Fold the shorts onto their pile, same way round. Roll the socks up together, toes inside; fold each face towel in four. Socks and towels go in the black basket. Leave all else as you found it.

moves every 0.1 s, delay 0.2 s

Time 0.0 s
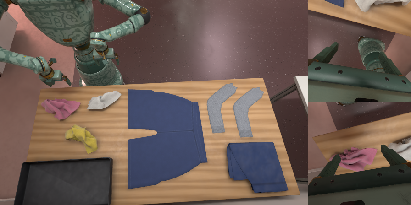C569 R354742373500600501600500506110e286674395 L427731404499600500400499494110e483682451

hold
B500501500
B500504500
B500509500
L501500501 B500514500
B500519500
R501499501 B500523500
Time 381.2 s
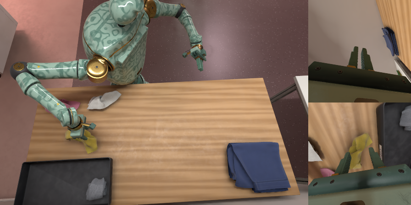C569 R408735295501599486507486401049e354666350 L567718385503494400566575497010e543725510

R502500499 B499500498
R503500499 B499500497
R504500499500499500500 B499500496
R506499498 B499500495
R508499497500498500500 B498501494
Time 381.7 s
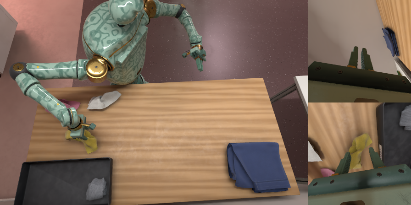C569 R408734295501599486506486401049e354666350 L566718385502494400566575496010e544725509

R508500497 B498501493
R509500497499498500500 B498500492
R511500496 B497500491
R512500495500498500500 B497501490
R513499496500497500500 B497501489
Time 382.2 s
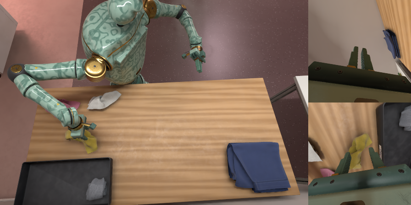C569 R408734294501599486507486401049e352666347 L565718382499494400566575495010e545725507

R514499496500497500500 B497501488
R515500495500497500500 B496500487
R516500494500497500500e505505481 B496500486
R517500494500497500500 B496501486
R518499494500497499500 B496501485
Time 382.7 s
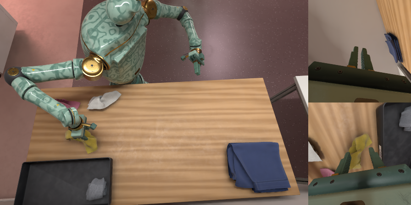C569 R409734295501599486507486401049e350666344 L562718379496494400566575492010e547725504

R520499494500497499500 B495501484
R520500493500497500500 B495501483
R520500493500496500500 B495501482
R522500493499496500500 B495501482
R523499492499496500500 B494501481
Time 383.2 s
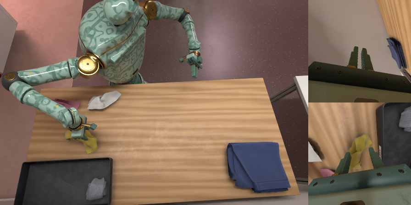C569 R409734294501599487507486401049e347668339 L556718373489494401565575488010e549725499

R523499493500496500500e511509475 B494501480
R524500492500496500500 B494501479
R526500491500495499500 B494501479
R526500492500495499500 B494502479
R526499492500495500500 B494502478
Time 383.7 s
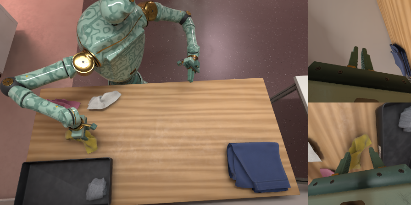C569 R409735294501599486507486401049e344672334 L549718366482494402564575483010e552725493

R527499492499496500500 B493501477
R528500491499495500500 B493501477
R527500490500495500500 B493501477
R529500491500495500500 B493501476
R530499491500495500500 B493502475
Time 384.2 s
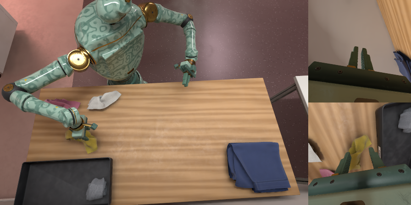C569 R410734294501599486508486401049e343678330 L541718360474494404563575478010e554725486

R529499491500495500500 B493502475
R530500491499495499500 B493501475
R530500490499495499500 B493501475
R530499490500495500500 B493502475
R530499491500495500500 B492502475
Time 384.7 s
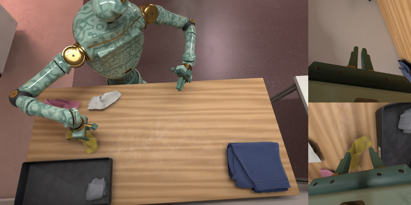C569 R410735294502599486508486401049e342688328 L532718353465494407560575472010e556725478

R531500491499494500500 B492501475
R531500491499494500500 B493501474
R531500491500495500500 B493502474
R531500491500495500500 B493502475
R531499492500495500500 B493501475
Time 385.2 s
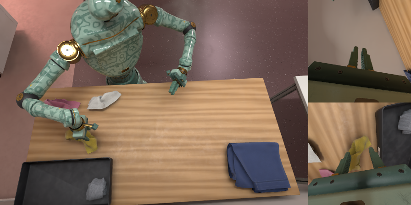C569 R411735294501599486509486401049e345697328 L521718347456494410557575467010e558725469

R530499491500495499500 B492501474
R529499490499495499500 B492502474
R530499491499494500500 B493502475
R531499492499494500500 B493501475
R530500491500495500500 B493501476
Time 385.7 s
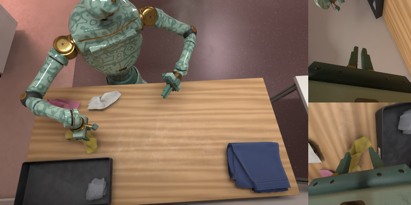C569 R411735294502599486509486401049e347699331 L510718343448494415554575461010e558725461

R528500491500495499500 B493501475
R528499492499495500500 B493502476
R529499492499495500500 B493502476
R529499492500495500500 B493501477
R527499492500495499500 B493501477
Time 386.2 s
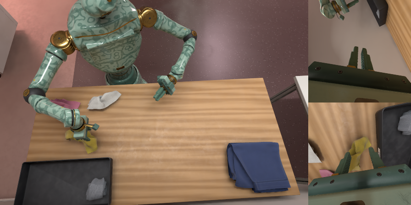C569 R412735294501599486510486401049e350699336 L499718339440494420550575457010e558725452

R525499492499496499500e525502493 B494501478
R526499493499496500500e525502493 B494501478
R526500493500495500500 B494501479
R525500492500495500500 B494502479
R524499493499496500500 B494502480
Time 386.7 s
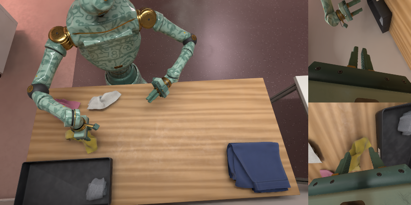C569 R413735294501599487510487401049e354698341 L489718337434494425546575453010e557725445

R524499494499496500500 B494501481
R522499494499496500500 B495501482
R520499494500497499500 B495501482
R520500494500497499500 B495501483
R520499495499496500500 B495501484
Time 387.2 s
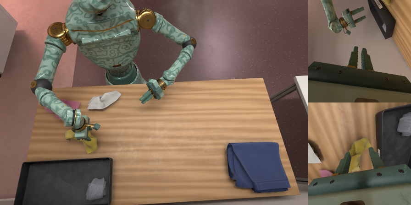C569 R413735294501599486510486401049e358697346 L480718336429494430543575449010e556725438

R519499495499497500500 B495501484
R517499495500497500500 B496501485
R516500495500497500500 B496500486
R516500495500497500500 B496500487
R514499497 B497501488
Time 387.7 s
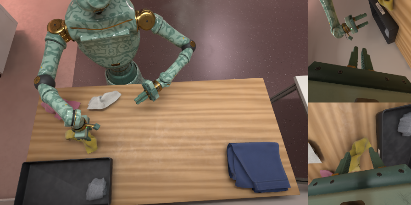C569 R414734294502599487510486401049e362695351 L473718335425494435540575447010e554725433

R513498497499498500500 B497501489
R512499496499498500500 B497501490
R511500497500498500500 B497500491
R509500498500498500500 B498500492
R508499498 B498500493
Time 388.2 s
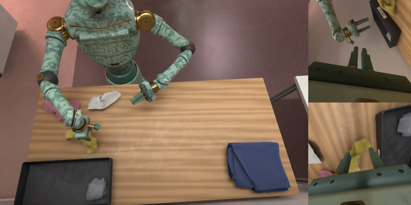C569 R414734294502599486510486401049e365693355 L468718335422494438537575445010e553725429

R508499498499499500500 B498501493
R507499499500499500500 B498501495
R505499499500499500500 B499500496
R504499499 B499500497
B499500498
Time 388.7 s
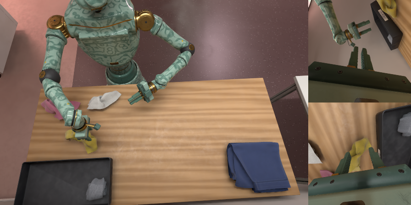C569 R414734294501599487510486401049e368692357 L465718335420494440536575444010e552725427

R501499500
hold
hold
R500500501500499500500
hold
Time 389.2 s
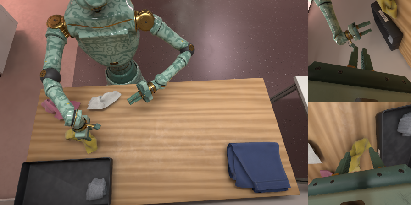C569 R414734294501599486510486401049e369692358 L464718335420494440536575444010e552725426

hold
hold
L498499501499501500500
L492498504496503497500
L480496510491507493500
L466493517484513489500
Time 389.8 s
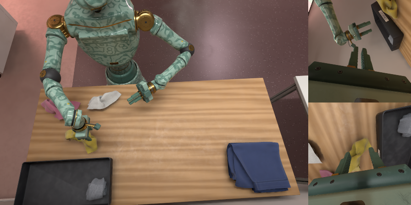C569 R414735294502599486511486402049e369692358 L464718335419493441535574443010e552725426

L454493525477519485500e490498475
L446494535470525481500e488493468
L442498545462530478500e485490463
L443505553456534475500e481485458
L449514558450539474500e478478455
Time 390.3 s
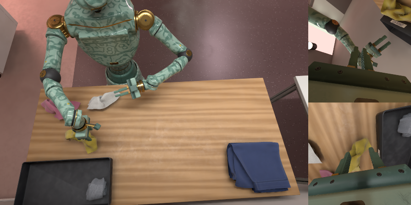C569 R414735294501599486511486402049e369692358 L442715348404499472526535410010e548724416

L460524557447543474500e475471454
L476533552445546474500e473464456
L493540542446548473500e473458460
L509543529447550472500e470452463
L522541513452550472500e471451469
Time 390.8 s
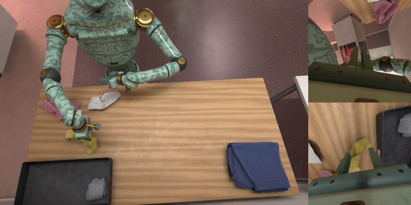C569 R414735294501599486511486402049e369692358 L421727376414545525452450428010e536712393

L532533497459547472500e472452477
L537524486464544472500e473454483
L536515480471538474500e476459488
L531507479478530477500e480466492
L525501481484522482500e486473496
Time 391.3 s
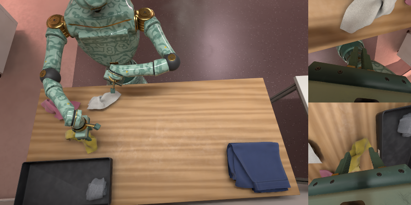C569 R414735294502599486511486402049e369691358 L435746378474595517411470534010e522689379

L516499488490514488500e491481498
L507499495495506494500e495490499
Le497498499
L500499500
hold
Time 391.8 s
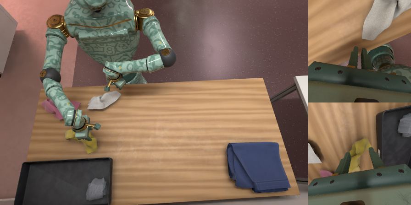C569 R414735294502599486511486402049e369692358 L444747371499600500422500562010e516677377

L500499500500500500500
R498499507 L500500501
R494500517501501500500e478501500 L499502501500500500505
R488502528502501500500e464499502 L497504501
R485505538503501500497e457497504 L496505501500500500506
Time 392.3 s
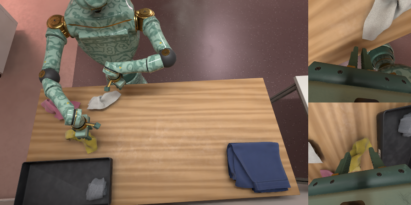C569 R413735296501599486511486402049e368692358 L444747371500600500422500562010e515677377

R483508543504501500497e457500507 L496507501
R483511543504502500500e462505509 L497509502500500500503
R484513542504502500500e467510510 L497510502
R485515541504502500500 L496510501500500500503
R485517540504501500500 L495512501
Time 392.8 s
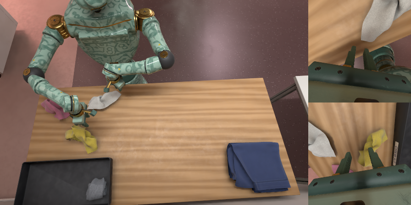C569 R405738315501600490508490401046e347693361 L442751371500600500422500562022e514679376

R485518538504501500497 L495513501500500500504
R485521537505501501497 L495515502
R486525536505500501500 L495518502
R489524529 L496516501
R491520522503500500500 L497513502
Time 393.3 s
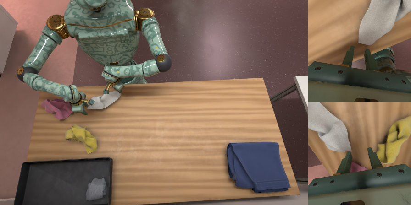C569 R397748335500600497506497400043e332699367 L440758371500600500422500562029e511684375

R495512513 L498507501
hold
R500500501
hold
R500500501500500500497 L500500501
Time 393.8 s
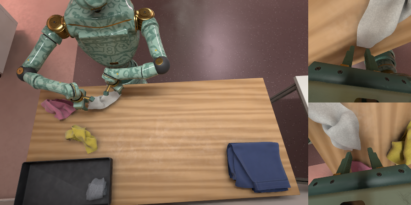C569 R394756343500600500506500400043e327704371 L438763372500600500422500562029e509688374

R500502501 L500502501500499500500
R499506503500500500492 L499505501500497500497
R498512504500501500500 L498508500500495500500
R497516505500502500493 L497511500500494500500
R498518506500502500500 L497513501500493500500
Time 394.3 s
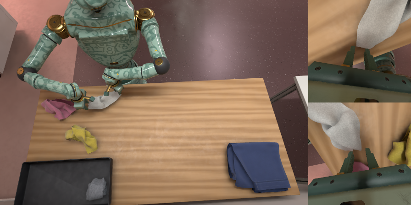C569 R394757344500600500506500400033e327705371 L438764372500600500420500560026e509689374

R499519505 L498513501500492500500
R499519503500501500500e499515506 L499512500500494500500
R499519502e500514505 L499511501500497500500
R500519501 L500511501
R500520501 L500511500499499500500
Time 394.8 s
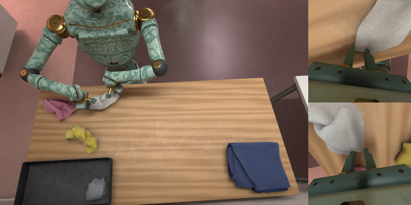C569 R393768346500600500503500400026e326711374 L437771372500600501413500550026e506693374

R500517501 L500509500
R500512501 L500506501500500500500
R500508500499500500497 L500503501500500500497
R499507500500501500496
R499507500
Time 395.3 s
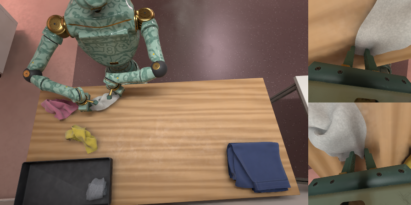C569 R393775346500600500503500400024e326715375 L437776372500600500413500549026e506697374

hold
R499507499499500501500
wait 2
R499507499499500501493 L501502499500501500493
hold
L500501500500500500491
L500502499
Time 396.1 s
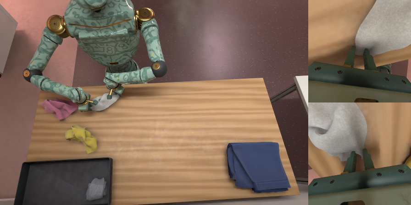C569 R393775347501600500503500400016e326716375 L437776372500600500413500549018e506697374

L501502499501500499508
hold
hold
L500502499500500500500
hold
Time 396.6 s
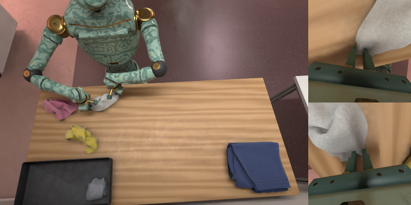C569 R393775347501600500503500400015e326716375 L437776372500600500413500549018e506697374

hold
R499507499500500501495 L500502499500500500491
L500502499500500500491
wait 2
R500506499499501500496 L500502499500500500497
hold
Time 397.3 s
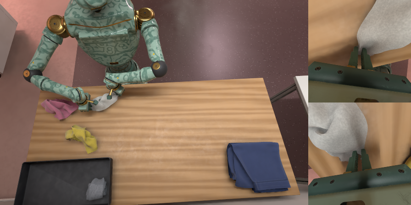C569 R393775347500600501503501400011e326716375 L437776372500600500413500549010e506697374

R499506499499500500503
hold
R499506499500500501495
hold
hold
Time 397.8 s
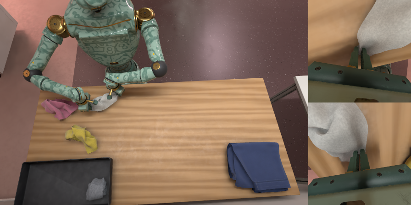C569 R393775346501600500503500400006e326716376 L437776372500600500413500549009e506697374

R500505500 L501502500
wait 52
R500505498 L501501499
R501505495 L501500499
R501505493 L500498499
R502505491 L500495498
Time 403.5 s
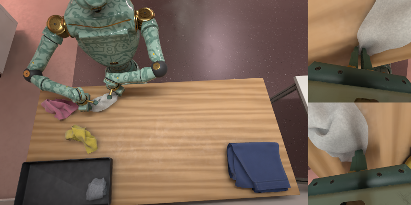C569 R393776346500600500503500400000e326716375 L437776372499600500413500549009e506697374

R502504491 L500494498
R501504491 L501494497
R501504492 L501493497500500500495
R501504492 L501492497
R501504492 L500491497
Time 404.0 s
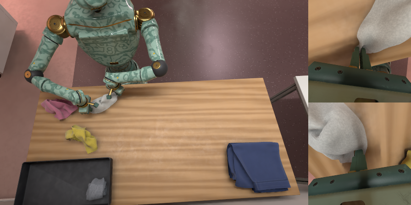C569 R394776343500600500503500400000e329716374 L437774371500600500413500549005e506695374

R500504493 L501491496
R500504494 L501493497
R500504496 L500495498
hold
hold
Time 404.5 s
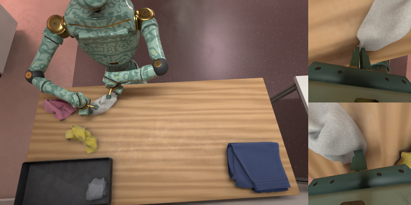C569 R394776339500600500503500400000e330715373 L438769370500600500413500549003e507692374

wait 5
L500501499
hold
hold
hold
R499497498500500500507 L500491498499503499500
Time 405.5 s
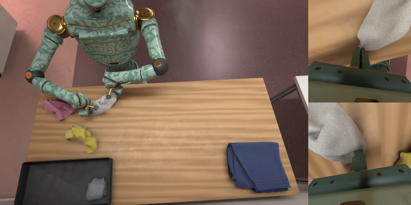C569 R394776339500600500503500400000e330715373 L438769369500600500413500549003e507691374

R498490497500500500513 L500481496498506499500
R497482498 L500472496498509499500
R497476499499500500505 L501467495497511498500
R497476500500500497500 L501465494495511497500
R497481500500500494505 L501467493494511496500
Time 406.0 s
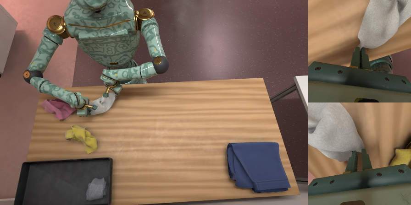C569 R393770338500600500503500400018e329713372 L438760368501600497418502558003e507686373

R495485500500499492500 L502468492494511496500
R494486501501499490504 L503468492493510496500e498480503
R493487502501499490500 L503469492492510496500
R492488502500499490504 L504470492492510495500
R492489502500499490500 L504470492493510495500
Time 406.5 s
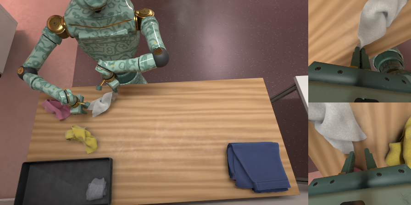C569 R391761338514599500504500400027e323710375 L439742363506599485431515571003e507673375

R493489503501499490504 L504470492493510496500
R494490503501499490500 L504470492493511496500
R495490502501499491504 L504471492492510496500
R496490503501499491500 L504471492492510495500
R498489503500500490503 L503470492492510495500
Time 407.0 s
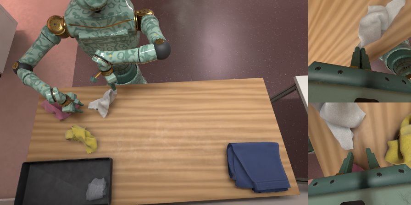C569 R388756339530595501505500400035e314710382 L441728359509596472446528579003e508662378

R500488503500500489500 L503468491492510496500
R502488502501500488500e493506512 L503468492492509496500e504488507
R503488502501500487500 L503467492491509495500
R503488503501499486503 L502467492491509495500
R503488503501499486500 L502467492491509496500
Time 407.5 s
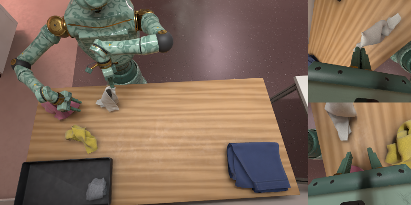C569 R387749340550587503506500400042e309711388 L443710354509589455465545582003e510654382

R503488503501500487500 L502467491491508496500
R504488503500500487500 L502467491491508495500
R504488503500500487504 L501467492491509495500
R504488503501500486500 L502466493491509496500e506496505
R505488503501500487500 L502466492491508496500
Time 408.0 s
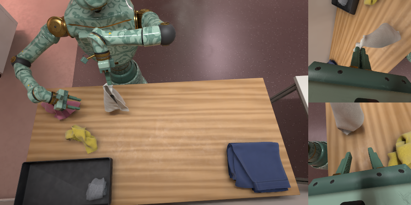C569 R389743341569572504507499400049e306713394 L444692349508580440482560578003e512647387

R504491503501500490500 L502473493492507496500
R503494502501500493500 L500482496495505497500
R501496501500500496500 L500491499497503499500
hold
hold
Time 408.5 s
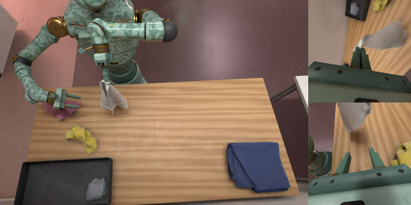C569 R391738342581558505506500400049e304715398 L444679346505571430496570571003e514645389

L500499500
hold
hold
hold
hold
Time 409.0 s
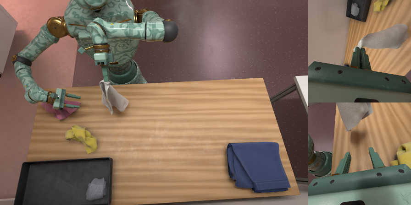C569 R390738342582557505506500400049e304716398 L444678346504571430496570571003e515645389

hold
hold
hold
hold
hold
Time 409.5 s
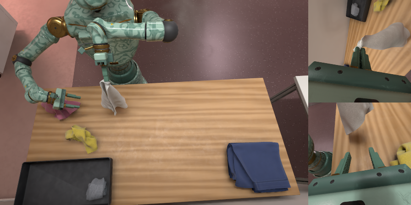C569 R390738342582557505506500400049e304716398 L444678346504571430496570571003e515645389

hold
hold
hold
hold
hold
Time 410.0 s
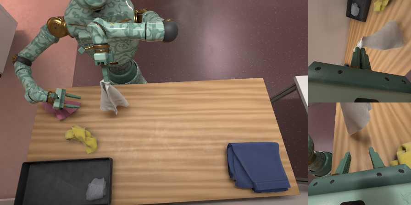C569 R391738342582557505506500400049e304716398 L444678346504571430496570571003e515645389

hold
hold
hold
hold
hold
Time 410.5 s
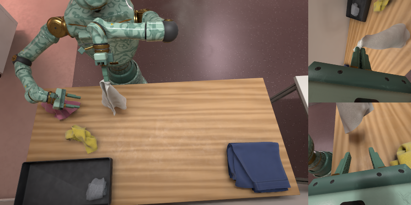C569 R391738342582557505506500400049e304716398 L444678346504571430496570571003e515645389

hold
hold
hold
hold
hold
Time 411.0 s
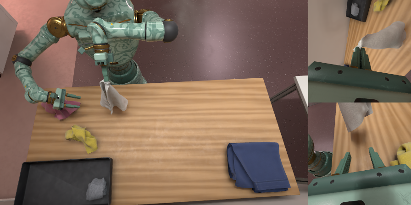C569 R390738342582557505506500400049e304716398 L444678346504571430496570571003e515645389

hold
hold
hold
hold
hold
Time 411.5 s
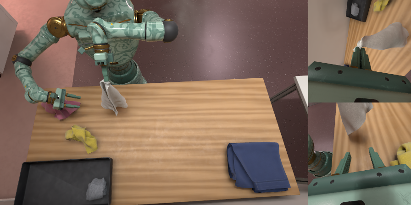C569 R390738342582557505506500400049e304716398 L444678346504571430496570571003e515645389

hold
hold
hold
hold
hold
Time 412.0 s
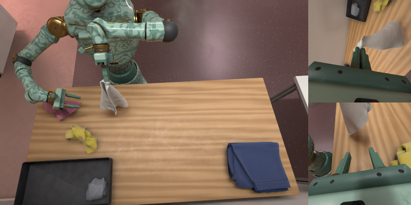C569 R390738342582557505506500400049e304716398 L444678346504571430496570571003e515645389

hold
hold
hold
hold
hold
